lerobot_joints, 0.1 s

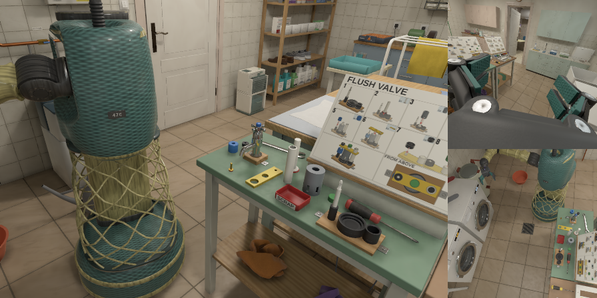R joints 145 94 59 121 131 30 -21, 645 -395 438, 71 70 -7, 69 -71 -14, 112. Torso joints 515. Camera 1250 -103 587, -78 40 -48, 44 90 3
{"j1.pos": 145.3, "j2.pos": 94.4, "j3.pos": 59.0, "j4.pos": 120.9, "j5.pos": 131.1, "j6.pos": 30.4, "j7.pos": -21.0, "grip.pos": 100, "t1.pos": 515.3}

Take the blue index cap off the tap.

{"j1.pos": 145.2, "j2.pos": 94.3, "j3.pos": 58.9, "j4.pos": 120.9, "j5.pos": 131.0, "j6.pos": 30.3, "j7.pos": -20.9, "grip.pos": 100, "t1.pos": 515.4}
